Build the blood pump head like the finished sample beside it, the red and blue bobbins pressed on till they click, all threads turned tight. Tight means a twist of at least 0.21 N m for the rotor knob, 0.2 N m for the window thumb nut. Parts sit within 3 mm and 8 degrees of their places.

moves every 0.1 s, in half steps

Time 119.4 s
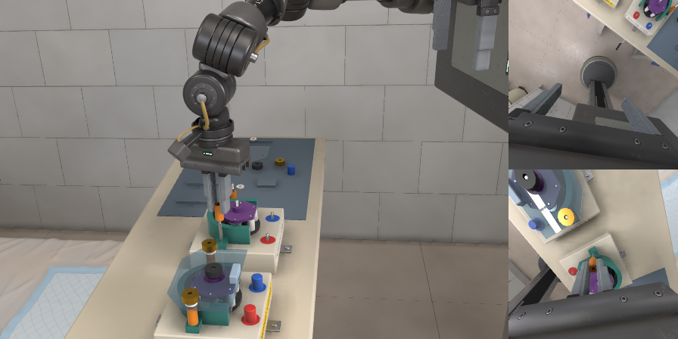C525 R478625482500600500408500539014e512538531 L570557463500600500483500599110e576477397

hold
R500500500
hold
R500502500
R501508502
R501514502
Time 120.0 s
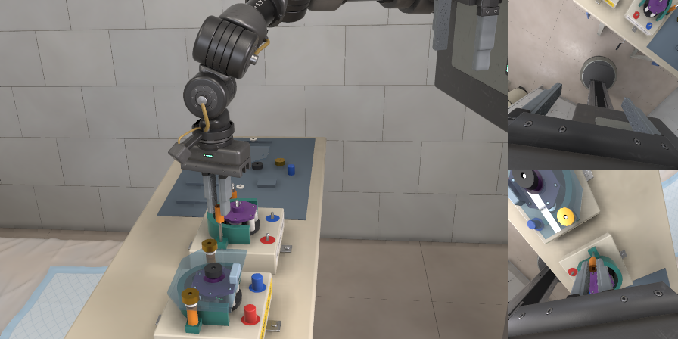C525 R478627482500600500408500539014e512539531 L570557463500600500483500599110e576477397

R499512498
hold
R498502501
R499500506
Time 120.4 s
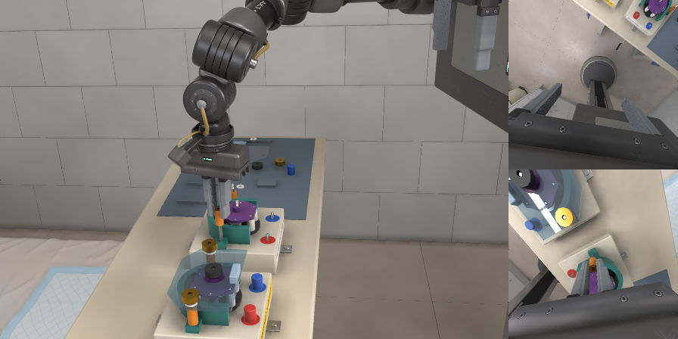C525 R478628482500600500408500539014e512540531 L570557463500600500483500599110e576477397

R502500503
R506500501
R503502500
R500502500
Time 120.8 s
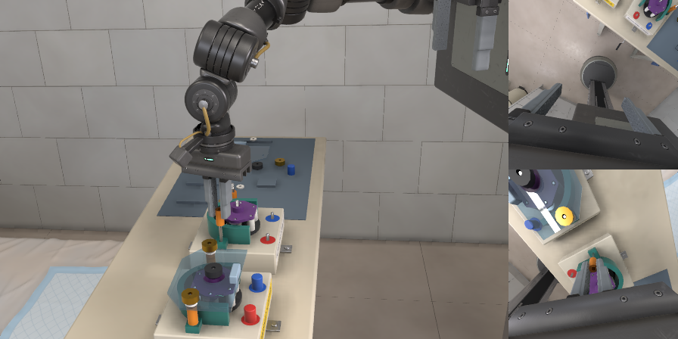C525 R478628482499600500408499539014e512540531 L570557463500600500483500599110e576477397

R500502500
hold
hold
R500512500
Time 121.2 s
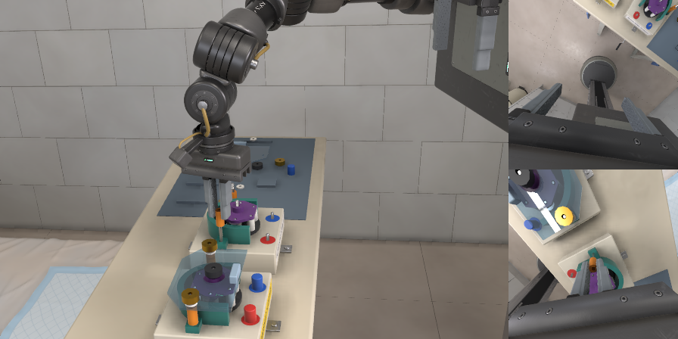C525 R478628482499600500408500539014e512540531 L570557463500600500483500599110e576477397

R500524500
R500534500
R500532500
R500528500
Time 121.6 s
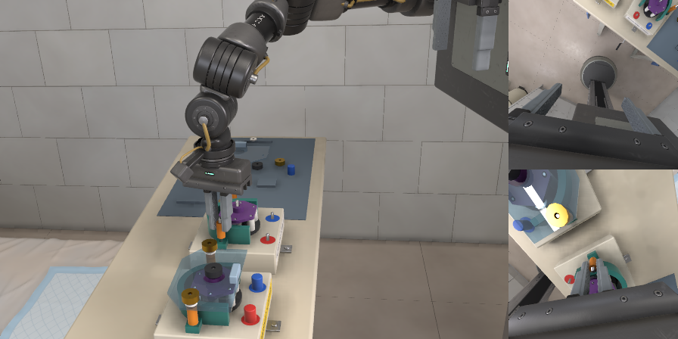C525 R478635482500600500408500539014e512544530 L570557463500600500483500599110e576477397

R500518500500500500510
R500508500500498500509
hold
hold
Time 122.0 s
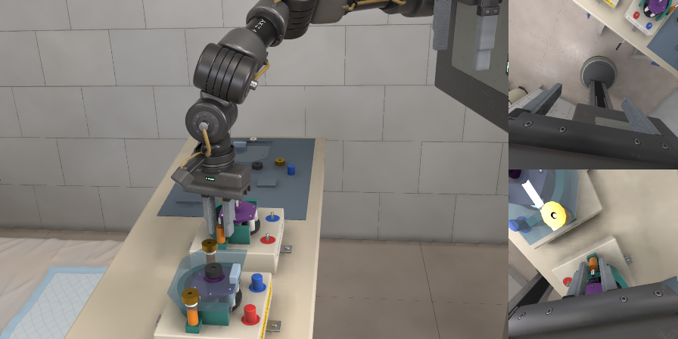C525 R478637482500600500408500539023e512546530 L570557463500600500483500599110e576477397

hold
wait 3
R501482502
R500464503
R499444511
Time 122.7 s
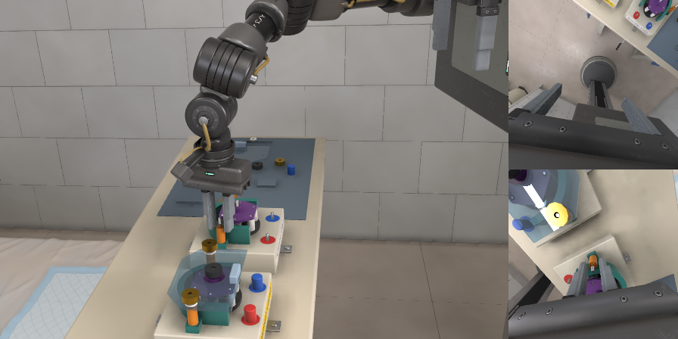C525 R478635483500600500408500539023e512543530 L570557463500600500483500599110e576477397

R500438526500502500505
R497458561
R495484593500500500500
R491500611
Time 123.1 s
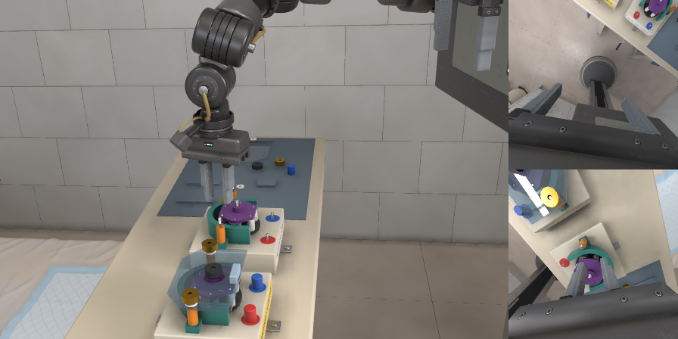C525 R478625494499600500408499539028e508536544 L570557462500600500483500599110e576477397

R492502613
R494504609
R495504606e494488599
R494506609
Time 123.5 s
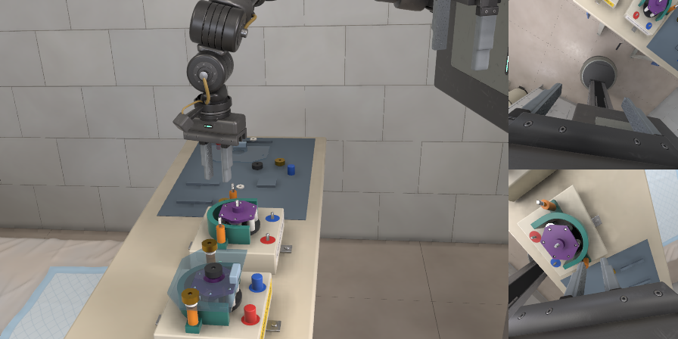C525 R476626517499600500408499539028e505534567 L570557463500600500483500599110e576477397

R496510608
R494516609
R493516607
R493518607
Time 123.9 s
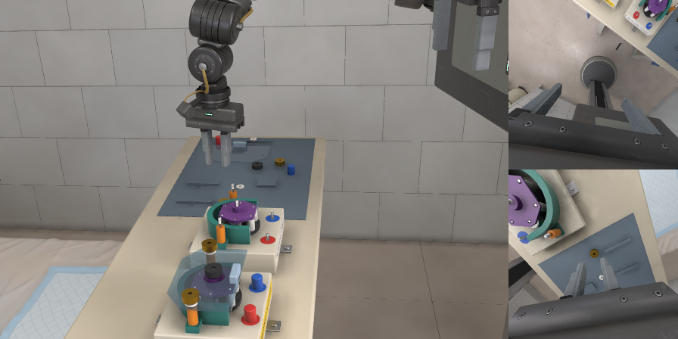C525 R475628540499600500408499539028e506534587 L570557463500600500483500599110e576477397

R495518606
R495518606
R493518607
R493518607
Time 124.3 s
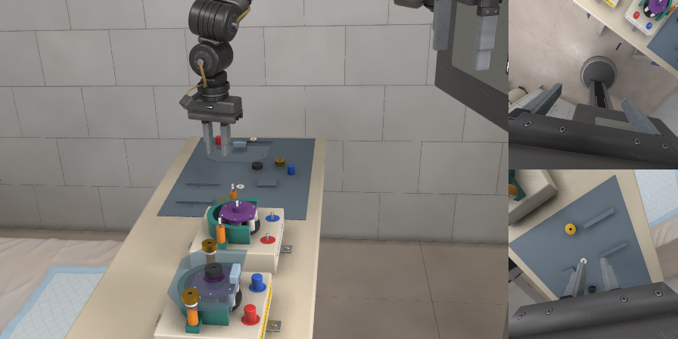C525 R473632563499600500408499539028e510536604 L570557463500600500483500599110e576477397

R493518607e527502560
R494518609
R495516606
R495516606e530522558
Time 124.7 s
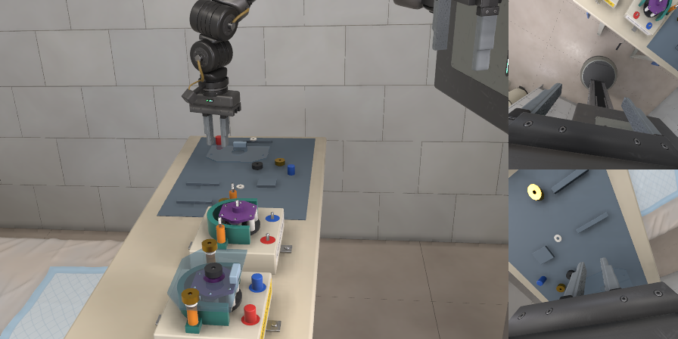C525 R472636585499600500408499539028e516537617 L570557463500600500483500599110e577477397

R493518607e529528553
R493518607e528520545
R493520607e525520539
R495518603e523528533
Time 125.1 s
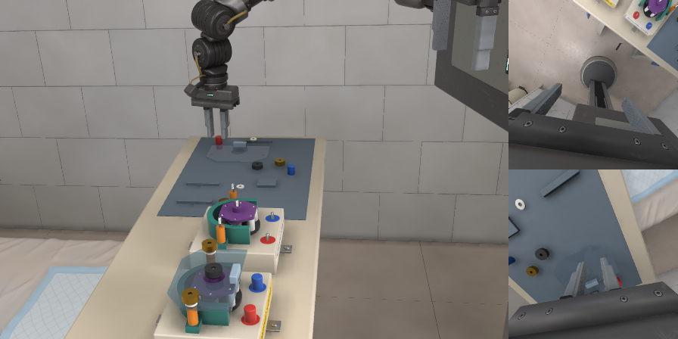C525 R470639605500600500408500539028e522542626 L570557463500600500483500599110e576477397

R495516601e517520522
R495514588e510514513
R495510571
R496508549
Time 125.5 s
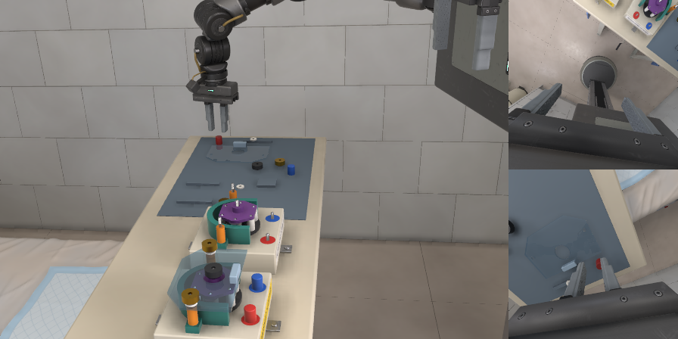C525 R469643627500600500408500539028e525546630 L570557463500600500483500599110e576477397

R498504532
R500502516
hold
hold
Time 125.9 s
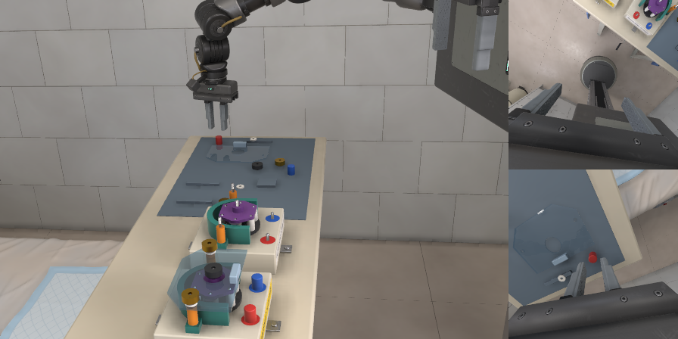C525 R469644632499600500408499539028e525547630 L570557463500600500483500599110e576477397

hold
R500512500
R502524499
R502534499
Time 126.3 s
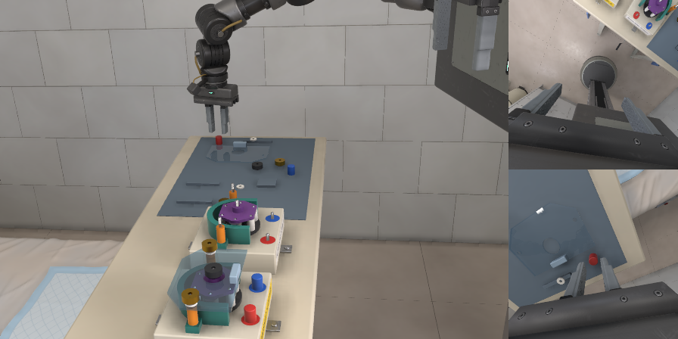C525 R469647631499600500408499539028e525549630 L570557463500600500483500599110e576477397

R499536498
R500530500
R500520500
R500510500
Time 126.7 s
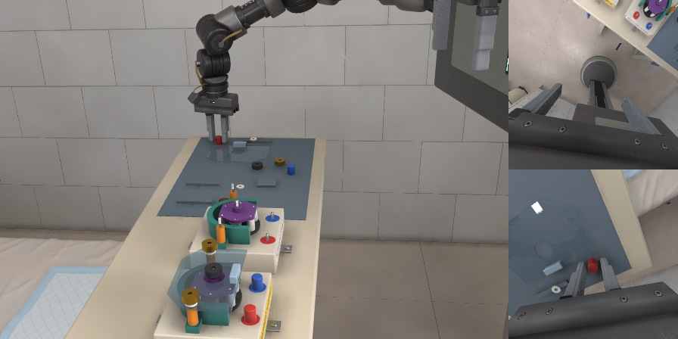C525 R469653632499600500408499539028e524552628 L570557463500600500483500599110e576477397

hold
hold
R500498500500500500473
hold
hold
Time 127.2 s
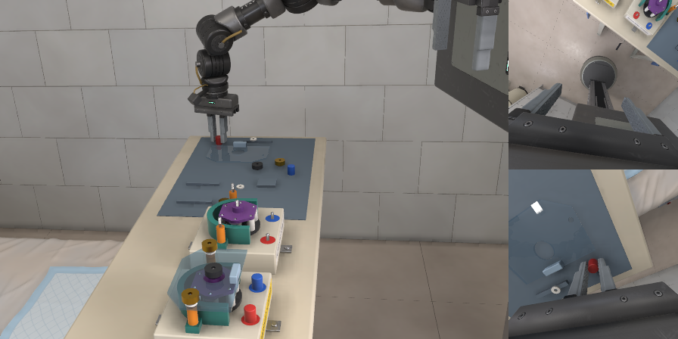C525 R469653631499600500408499539017e524553628 L570557463500600500483500599110e576477397

hold
hold
hold
R500482500
R500464497500502500500
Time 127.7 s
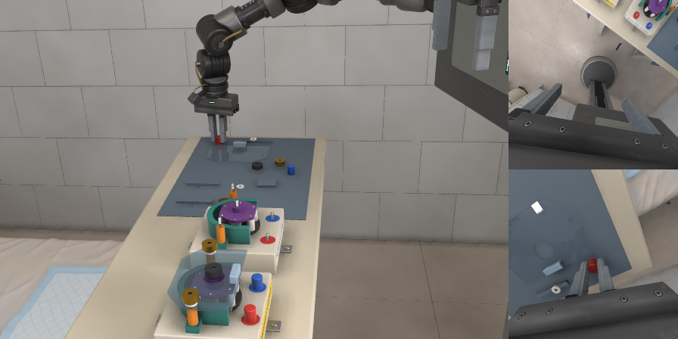C525 R469652631499600500408499539017e524552629 L570557463500600500483500599110e576477397

R503448485500504500500
R508444468500506500500
R512452444500510500500
R516468424500516500500
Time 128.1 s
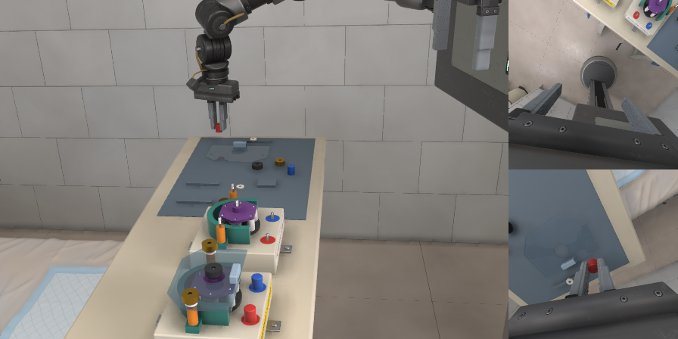C525 R470641625499600500410499543017e526545631 L570557463500600500483500599110e576477397

R520478405499516498500
R522480399499516498500
R521478394500516500500
R522478393500518500500
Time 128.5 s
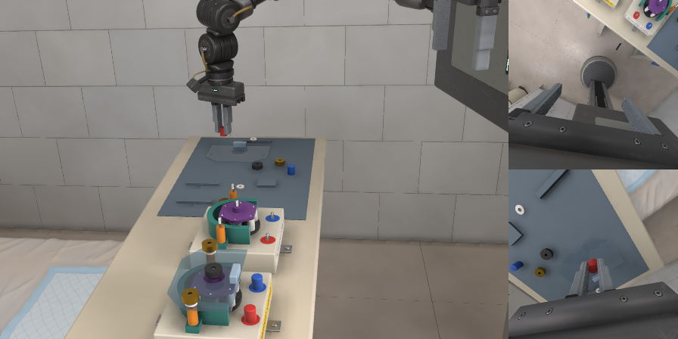C525 R474637604499600500416499554017e525543630 L570557463500600500483500599110e576477397

R522478393499518498500
R522480393499518498500e470484455
R521480391499518498500e467474449
R522478393500518500500
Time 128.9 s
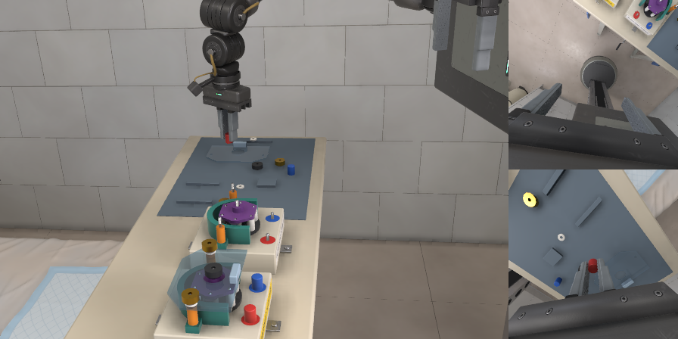C525 R479632582499600500424499565017e519540621 L570557463500600500483500599110e577477397

R522478393500518500500
R522480396500518500500e467474432
R521478394499520498500e469468428
R521478391499520498500e469480422
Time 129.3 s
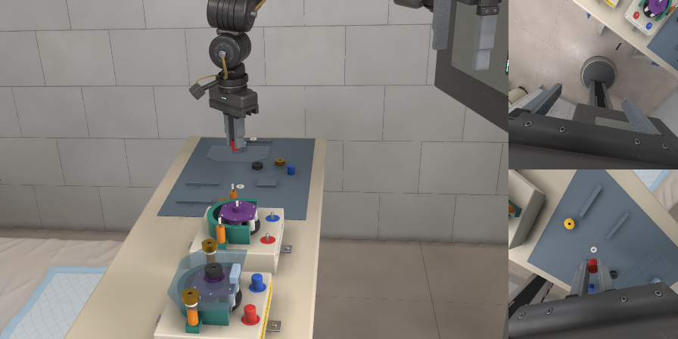C525 R484628559499600500433499574017e512535607 L570557463500600500483500599110e576477397

R522480393500518500500e473480417
R522478393500518500500e477470413
R521478394500516500500e481474415
R522480396500516500500e485484413
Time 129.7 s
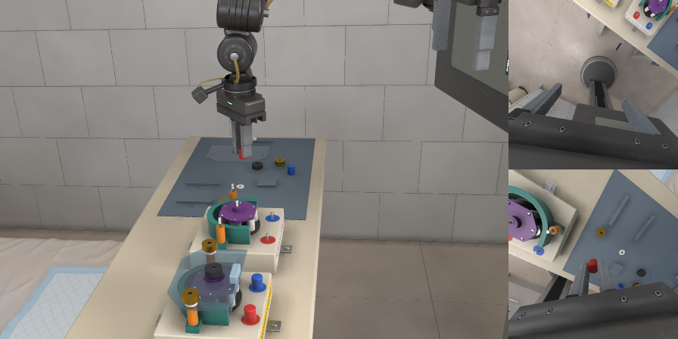C525 R489623537500600501443499582017e507530589 L570557463500600500483500599110e576477397

R519482408498514501500
R516486421497512500500e495484433
R513490439499512498500e500478439
R510496449500512500500e501486446
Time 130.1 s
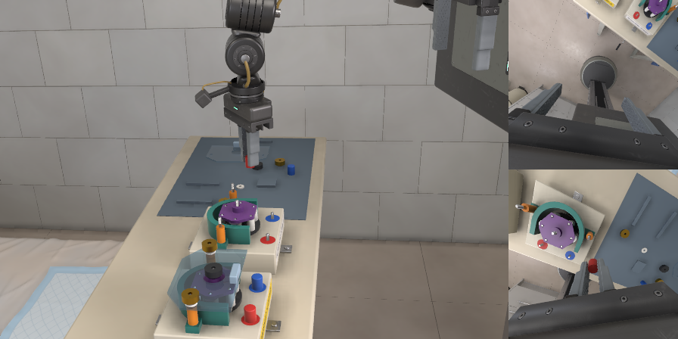C525 R492620520500600500452500587017e506527574 L570557463500600500483500599110e576477397

R510502449500512500500
R513504439498512501500
R515508422500512500500
R519514408500512500500
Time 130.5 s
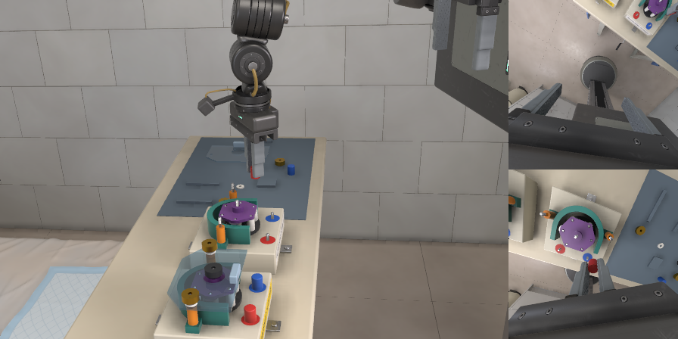C525 R495621507500600500460500591017e506528562 L570557463500600500483500599110e576477397

R520528405500516500500
R517544412498520501500
R513556439498518501500
R507560464498512501500
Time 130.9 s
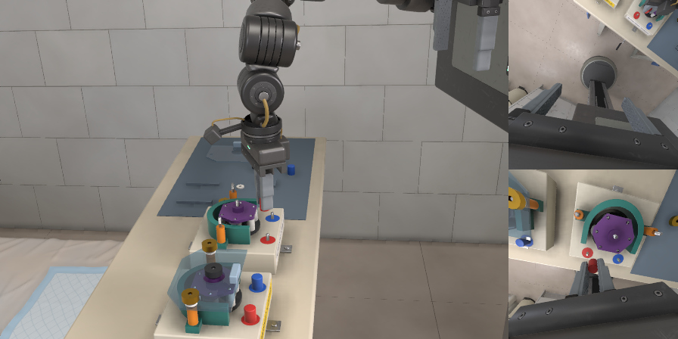C525 R499630489500600500471500596017e508536545 L570557462500600500483500599110e576477397

R503548485500508500500
R502532493
R500514497
hold
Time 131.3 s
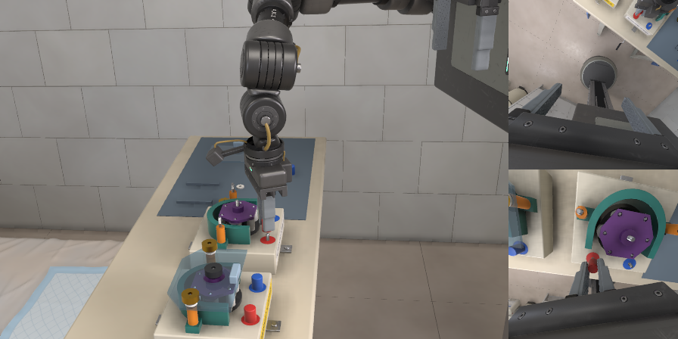C525 R499637487500600500475500597017e508542541 L570557463500600500483500599110e576477397

R502500499
hold
hold
R500504500
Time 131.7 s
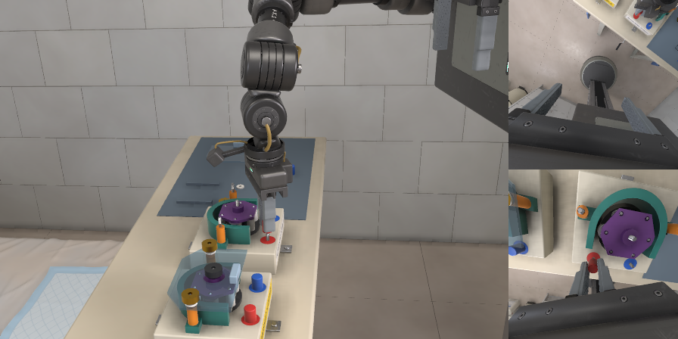C525 R499637486500600500475500597017e508542541 L570557463500600500483500599110e576477397

R500508500
R500510500
R500508500
R500508500
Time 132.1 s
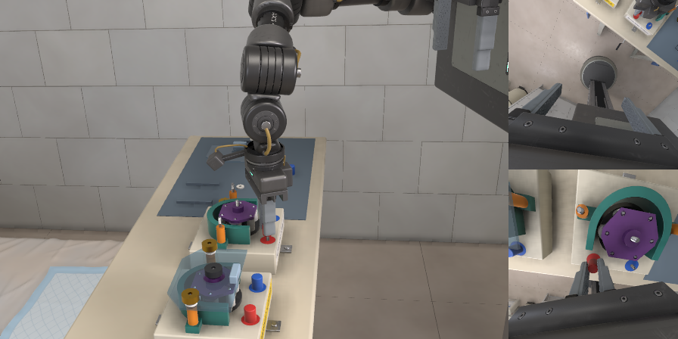C525 R499639486500600501475499597017e508544541 L570557463500600500483500599110e576477397

R500506500
R500504500
R500502500
hold
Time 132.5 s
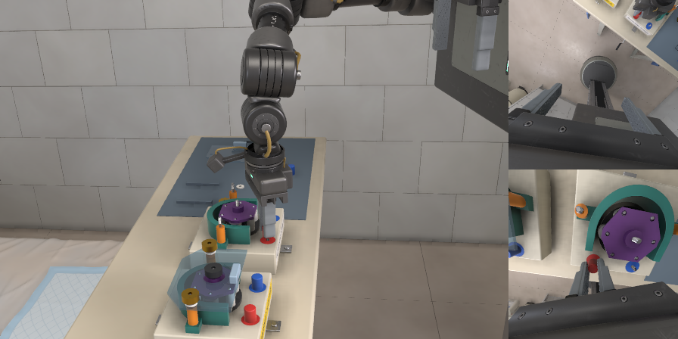C525 R499640486500600500475499597017e508544541 L570557463500600500483500599110e576477397

hold
R501508502
R501514502
R498518501
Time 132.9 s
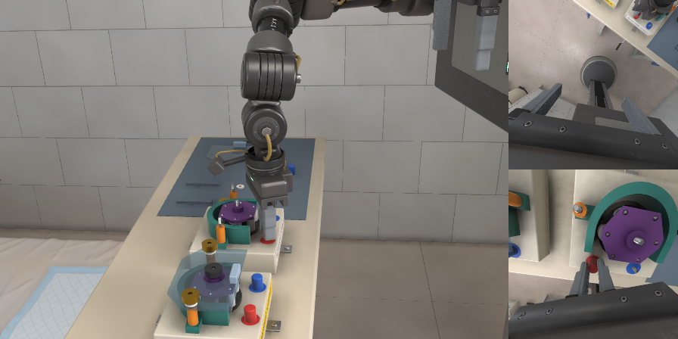C525 R499642487500600500475500597017e508545541 L570557463500600500483500599110e576477397

R500518500
R500524500
R500528500
R500530500
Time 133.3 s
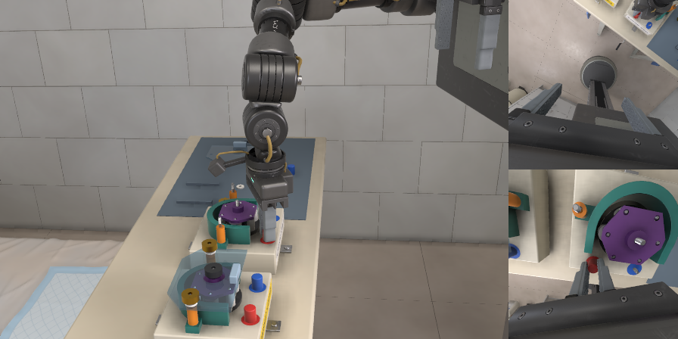C525 R499642487499600500475500597017e508546540 L571557463500600500483500599110e576477397

hold
R500518500
R501508502
hold
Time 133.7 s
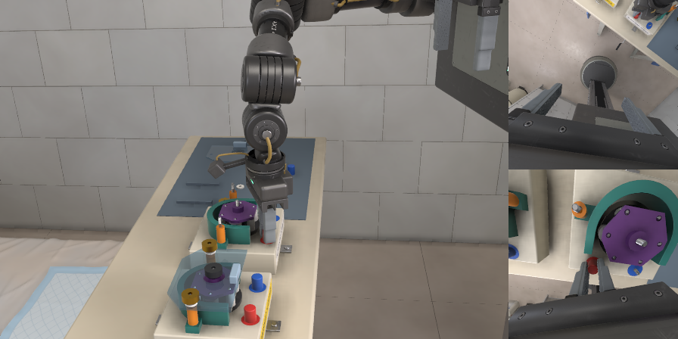C525 R499643487499600500475500597017e508547540 L570557463500600500483500599110e576477397

R501506502
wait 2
R500502500
R500500500
R500498500
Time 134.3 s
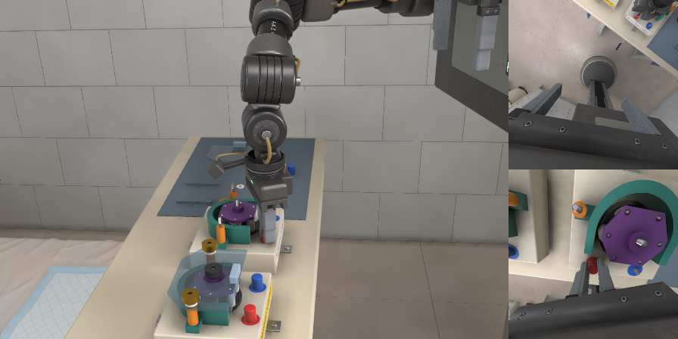C525 R499643487500600500475500597017e508547540 L570557463500600500483500599110e576477397

Re500492497
hold
hold
R500498500500500500510
hold
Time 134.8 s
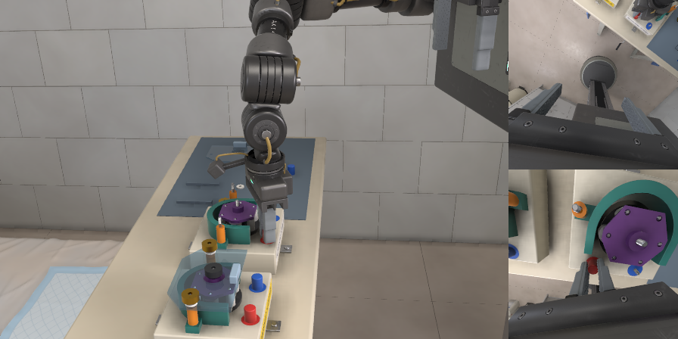C525 R499643487500600500475500597017e508546540 L570557463500600500483500599110e576477397

hold
hold
R501498502
R501482502
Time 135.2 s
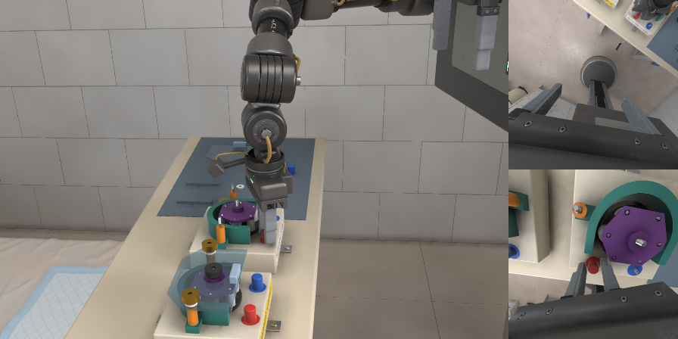C525 R499642487500600500475500597027e508545540 L570557463500600500483500599110e576477397

R501462502
R501438504
R504426515
R510442551
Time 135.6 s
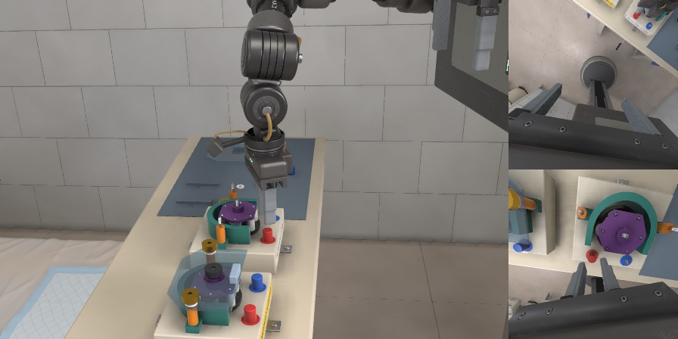C525 R499631488499600500475500597027e508538544 L570557463500600500483500599110e576477397

R515468587
R517490609
R519502615e491488604
R519510615
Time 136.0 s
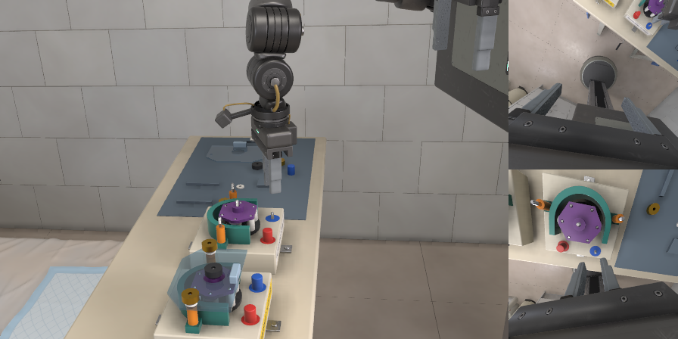C525 R503627508499600500475500597027e505533564 L570557463500600500483500599110e576477397

R521514611
R521522611
R520526609
R519526608
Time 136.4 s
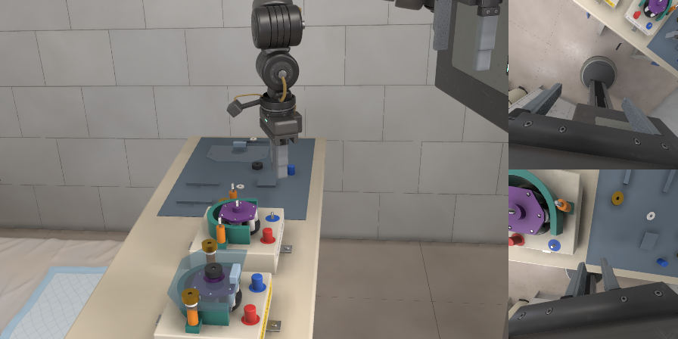C525 R507631531499600500475500597027e506536586 L570557463500600500483500599110e576477397

R518526610
R518526610e531512600
R520526609
R519524605
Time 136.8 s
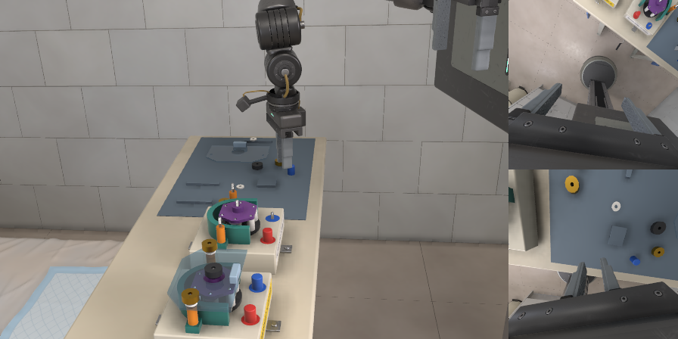C525 R511637555500600500475500597027e512539608 L570557463500600500483500599110e576477397

R518524603
R516524592
R514524576
R509520554
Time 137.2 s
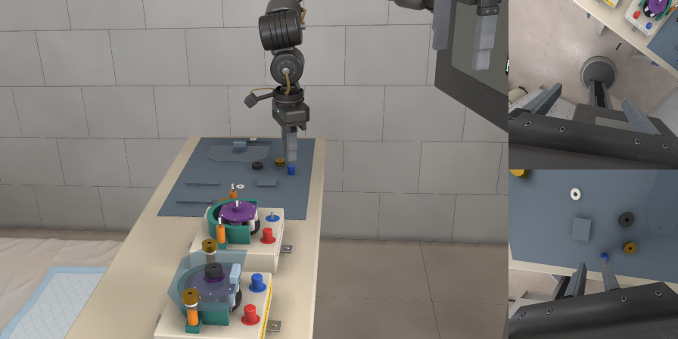C525 R514642574500600500475500597027e523543627 L570557463500600500483500599110e576477397

R505516532
R501510514
hold
R500500500
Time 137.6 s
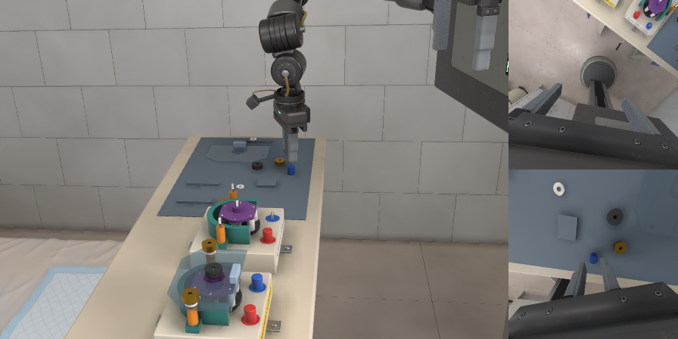C525 R515644579500600500475500597027e525545631 L570557463500600500483500599110e576477397

hold
hold
R500510500
R500522500e493508491
R500532500
